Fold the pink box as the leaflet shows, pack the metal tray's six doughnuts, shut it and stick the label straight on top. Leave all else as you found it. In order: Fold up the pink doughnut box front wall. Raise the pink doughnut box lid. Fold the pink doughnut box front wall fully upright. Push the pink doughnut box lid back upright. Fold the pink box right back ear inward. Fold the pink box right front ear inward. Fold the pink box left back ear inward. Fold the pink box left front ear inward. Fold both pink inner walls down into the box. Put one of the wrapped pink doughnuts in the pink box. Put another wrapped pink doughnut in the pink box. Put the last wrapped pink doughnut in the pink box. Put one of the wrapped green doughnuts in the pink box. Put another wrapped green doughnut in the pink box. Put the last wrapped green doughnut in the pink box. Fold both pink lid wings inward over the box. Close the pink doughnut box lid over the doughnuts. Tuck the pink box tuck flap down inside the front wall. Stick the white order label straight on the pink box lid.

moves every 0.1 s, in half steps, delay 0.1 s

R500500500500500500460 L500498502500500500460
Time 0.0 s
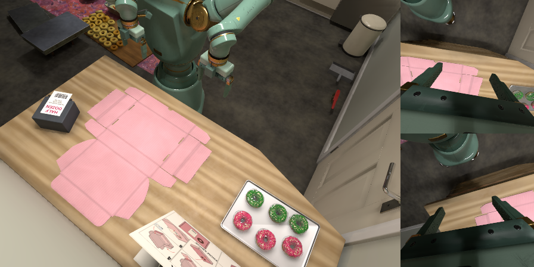C558 R444686465500600500578500437110e382619500 L527670403500600500577500436110e570597458

R510500499497488492460 L500500504495504512460e533530511
R524500498492470477460 L497502506485512529460e575572531
R530500497489458471460 L493504505478516538482
R527498495487456473460 L487504505476516540500
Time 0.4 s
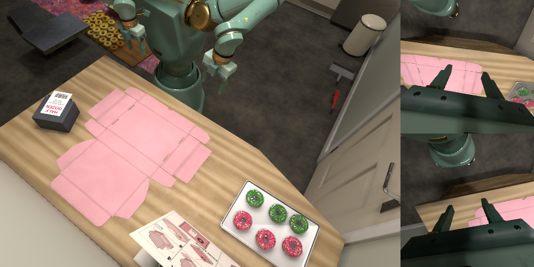C558 R448686464515599496588485454035e377628500 L526671404482598491572507431060e582609464

R521498492486460479465 L484502502476516538500
R519498492486464483500 L486500501474516538500
R519496494485466485500 L488498497472514535500
R517494496485466488500 L486494495470510535500
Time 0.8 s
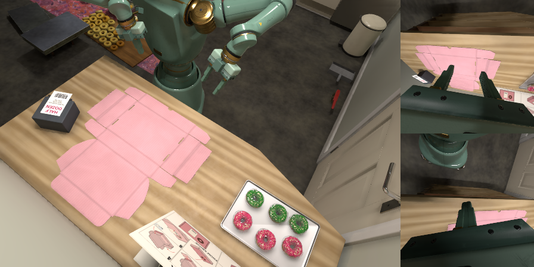C558 R452685462529595492593470480000e373637500 L523672404455587479561512422060e590622472

R513496495485466490500 L485492492468508535500
R511496493485468492500e496542498 L487492489467508533500
R511496495484470496500 L481492484464508535500
R511496495484470498500 L472494479464510539500
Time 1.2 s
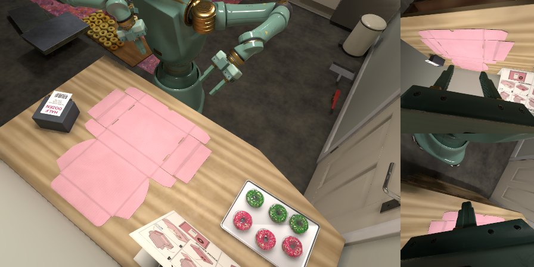C558 R455684461538592489592463512000e372647500 L518670401430561462551506414060e596645482

R511498495486468501500 L446498477466518537500
R511498495486466503500 L412504475469528533500
R509498495486466503500 L378512478476542522500
R508498497485466505500 L351522483483556506500
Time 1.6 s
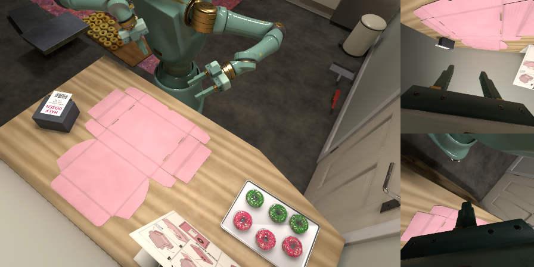C558 R457684460540591489587467536000e373650498 L503671396412534466535497407060e595660475

R510500499485464509500 L348534491491564485500
R510500499487462511500 L365542499496564463500
R510500499487460515500 L392546499495560443500
R510500501488460517500e528498481 L418548496495554429500
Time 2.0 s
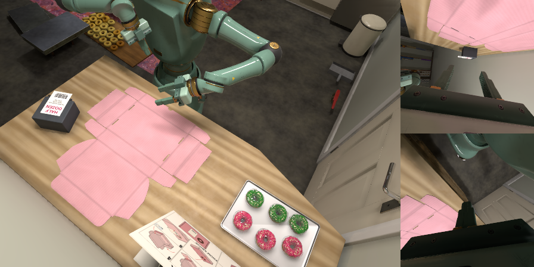C558 R459684459536593490575478562000e376651496 L473679394413548507486490401060e583656437

R510502503490458519500 L443538488491542423500
R508502501490458521500 L464520478486532418500e356426414
R508498503490464521500 L492500475484518436500e396436452
R508494503492474517500 L520482478485502466500e465466493
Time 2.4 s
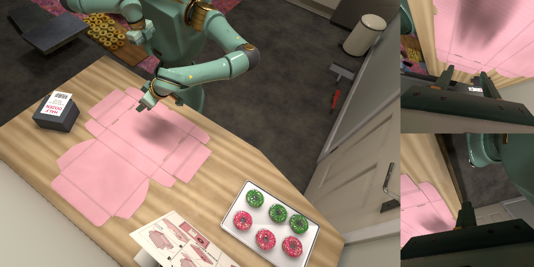C558 R461684459525597492553493584000e383649491 L462685390458588522454500411060e553641411

R510494503495486512500 L527480487491496487500e505486507
R508498503497494506500 L515490495
hold
hold
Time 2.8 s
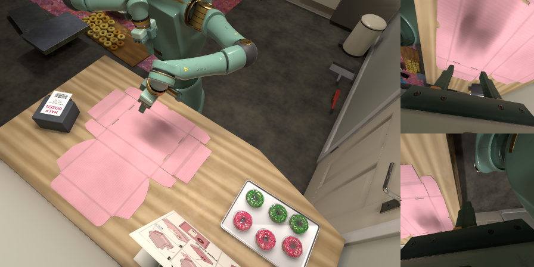C558 R463684459518598491545500589000e387646489 L466683388467593517455500411060e549636410

L502498502
hold
R500498502
R500498502 L502498502
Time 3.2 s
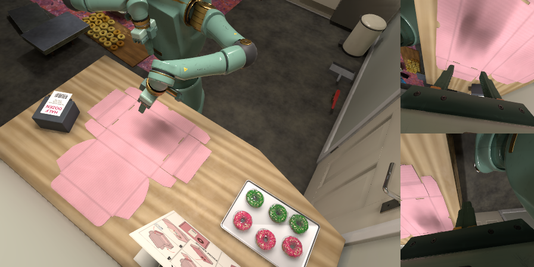C558 R462684459518598491545500589000e387646489 L466683388467593517455500411060e549636410

hold
R502498502
hold
L500498502
B500501499
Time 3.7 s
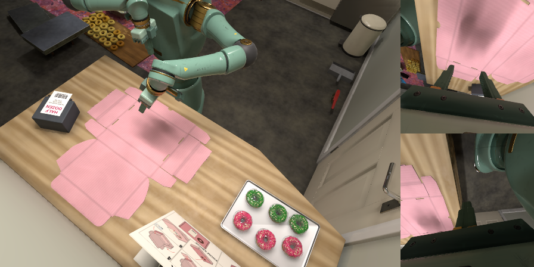C558 R462684460518598491545500589000e387646489 L466682388467593517455500411060e549636411

B502509496
B506522489
B510534482
B513544478
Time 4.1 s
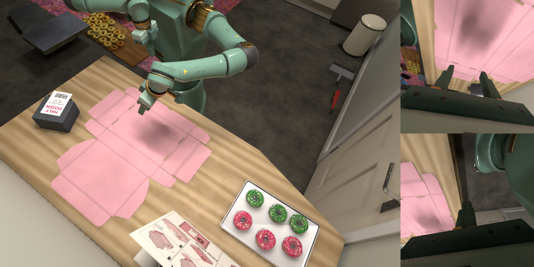C558 R464683455518598490547500588000e389646487 L466682383467593518453500412060e550636406

B516550475
B516552473
B515550474
B513544477
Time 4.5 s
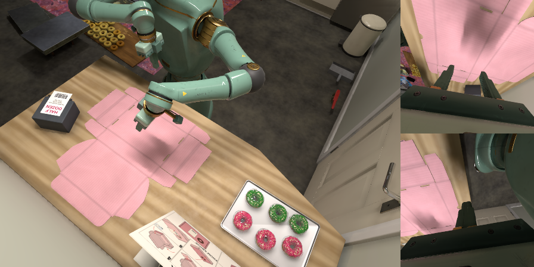C558 R471684435517598489555500584000e399646473 L466683363469593521445500416060e551636377

B510535483
B506522490
hold
hold
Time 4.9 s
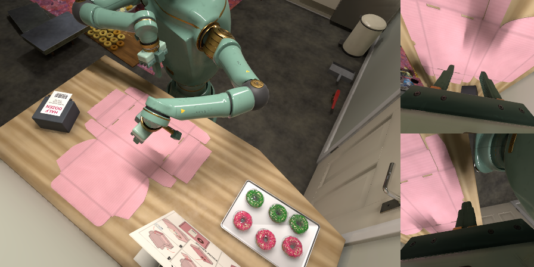C558 R474684427517598489557500582000e403646468 L466683355469593522443501418060e552636366

hold
hold
R500500498 L498502500500500500460
R496500502 L494502503
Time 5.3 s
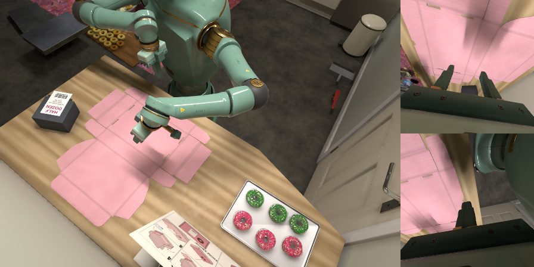C558 R474684427517598488557500582000e403646467 L466683356470593522443500418056e552636366

hold
hold
L500498500
hold
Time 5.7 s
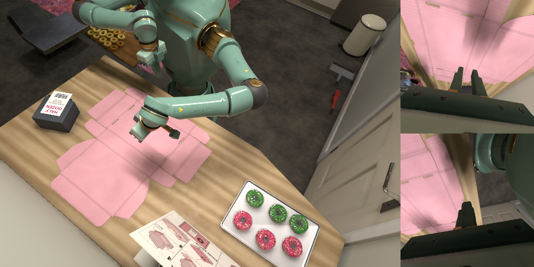C558 R473684427517598488557500582000e402646468 L465683356470593522443500418020e551636366

hold
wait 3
L500500500
L498500500
hold
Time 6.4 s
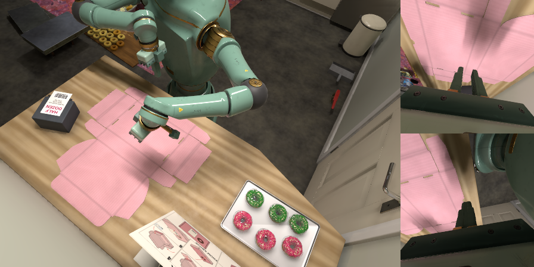C558 R473684427517598488557500582000e402646468 L465683356470593522443500418020e551636366

hold
hold
R508524497 L480524502
R515552491 L457550504
R519570486 L443568505
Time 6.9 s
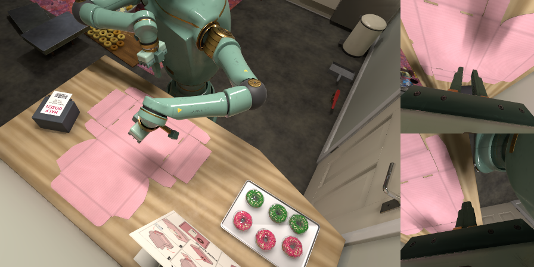C558 R474686427517598488557500582000e403647467 L463685356470593522443500418020e549636365

R524580484e521568488 L437574506
R523586486e523574492 L439580506500500502500
R519584488e520568498 L443582505
R513570493e514556503 L461574504
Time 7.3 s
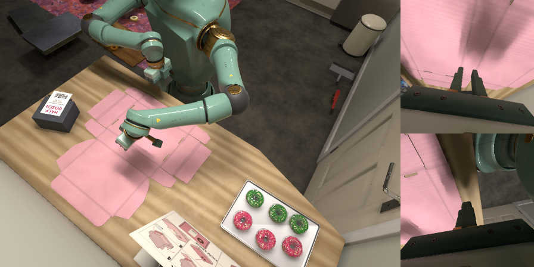C558 R478703423517598489557499582000e407661465 L450701357470593522442501418020e536641363

R506554499 L484560502
R502534500 L496538502
R500520502 L500520500
R500514502 L502512500
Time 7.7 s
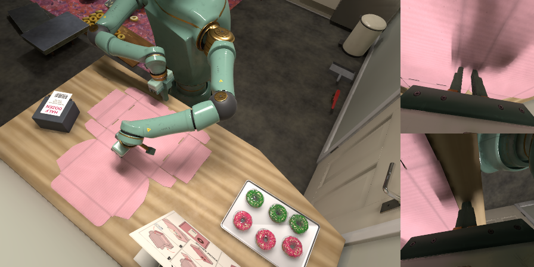C558 R480716422517598489557500582000e410671466 L445715358469593522442501418020e530647362

R500512500 L502510500
R500508500 L500508502
L500504500
hold
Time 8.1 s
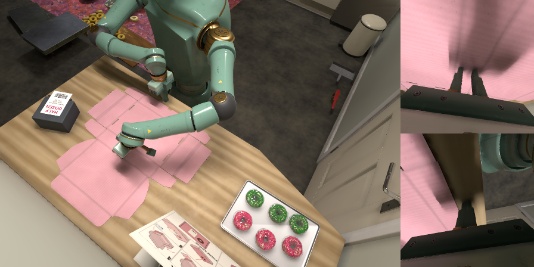C558 R480717422517598488558500582000e410672466 L445717358469593522442500418020e530648362

hold
L500504500
L500506500
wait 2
R497506494 L500510498
R491504487 L500514498
R488502481 L500520498
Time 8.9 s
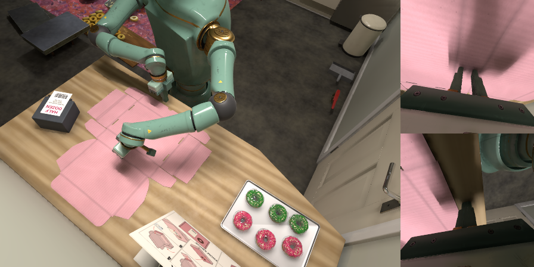C558 R480717422517598489557500582000e410672466 L445717358469592522442500418020e530648362

R488500479 L500522498
R491500485
L500524498
hold
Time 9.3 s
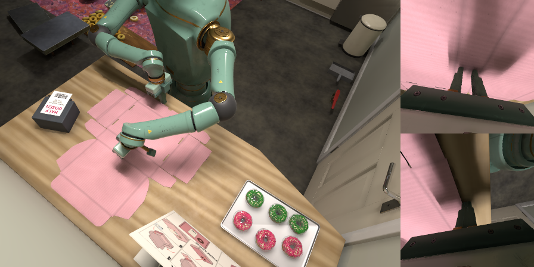C558 R478717419517598489558500582000e410672466 L445717358469592522442500418020e530648362

hold
hold
R497500494
R495500491
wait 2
R495490491
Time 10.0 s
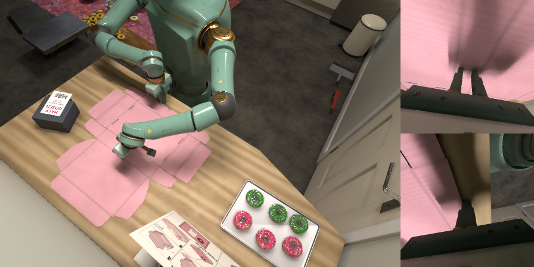C558 R478717419517598489557499582000e410672466 L445717358468592522442500418020e529648362

R495480491
R495472491
R495464491 L502524498
R493454489
